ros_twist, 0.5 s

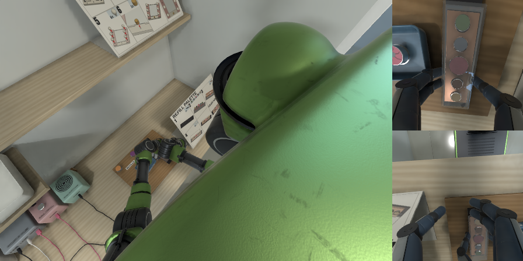R 332 -245 85, -1 2 -100, -3 100 2, 44, tips 0 -31 145, 12 30 147, -12 30 147. L 449 -186 40, 4 2 -100, 2 -100 -2, 49, tips 0 34 144, 12 -33 146, -12 -33 146. Base. Camera 71 -54 969, 28 -38 -88, -80 -60 0

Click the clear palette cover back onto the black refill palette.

right_twist: {linear: {x: 0.000, y: 0.000, z: 0.000}, angular: {x: 0.00, y: 0.00, z: 0.00}}
right_gripper: {position: 0.044}
right_thumb: {thumb_x: 0.000, thumb_y: 0.000, thumb_z: 0.000}
right_index: {index_x: 0.000, index_y: 0.000, index_z: 0.000}
right_middle: {middle_x: 0.000, middle_y: 0.000, middle_z: 0.000}
left_twist: {linear: {x: 0.000, y: 0.000, z: -0.007}, angular: {x: 0.00, y: 0.01, z: 0.00}}
left_gripper: {position: 0.035}
left_thumb: {thumb_x: 0.000, thumb_y: 0.000, thumb_z: 0.000}
left_index: {index_x: 0.000, index_y: 0.000, index_z: 0.000}
left_middle: {middle_x: 0.000, middle_y: 0.000, middle_z: 0.000}
cmd_vel: {linear: {x: 0.000, y: 0.000}, angular: {z: 0.000}}
